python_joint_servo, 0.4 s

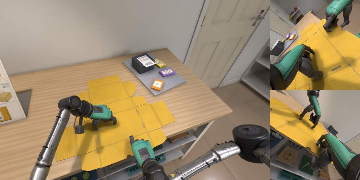R joints 55 36 -97 126 -11 -91 95, 394 -27 -7, 36 -1 -93, 93 -1 36, 29, tips 16 17 107, 16 77 107, 6 44 74, -10 40 66, -21 39 59. L joints 53 20 -40 70 74 -82 -62, 543 64 17, 1 0 -100, 0 100 0, 49, tips 15 -3 124, 15 -90 125, 6 -44 74, -10 -41 66, -21 -39 59. Torso joints 283. Base. Camera 183 72 614, 64 -27 -72, -35 -94 3
right.servo_j([0.962, 0.624, -1.686, 2.198, -0.200, -1.597, 1.665])
right.gripper.move(0.029)
right.move_thumb(0.016, 0.017, 0.107)
right.move_index(0.016, 0.077, 0.107)
right.move_middle(0.006, 0.044, 0.074)
right.move_ring(-0.010, 0.040, 0.066)
right.move_little(-0.021, 0.039, 0.059)
left.servo_j([0.925, 0.340, -0.698, 1.215, 1.288, -1.438, -1.080])
left.gripper.move(0.049)
left.move_thumb(0.015, -0.003, 0.124)
left.move_index(0.015, -0.090, 0.125)
left.move_middle(0.006, -0.044, 0.074)
left.move_ring(-0.010, -0.041, 0.066)
left.move_little(-0.021, -0.039, 0.059)
torso.move(0.283)
base.move(0.000, 0.000, 0.000)

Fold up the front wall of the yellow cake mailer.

right.servo_j([0.973, 0.625, -1.681, 2.173, -0.246, -1.574, 1.669])
right.move_thumb(0.017, 0.017, 0.107)
right.move_index(0.016, 0.078, 0.107)
right.move_ring(-0.010, 0.041, 0.066)
left.servo_j([0.929, 0.327, -0.723, 1.187, 1.261, -1.433, -1.077])
left.gripper.move(0.051)
left.move_index(0.015, -0.096, 0.125)
left.move_middle(0.006, -0.043, 0.074)
left.move_little(-0.021, -0.039, 0.060)
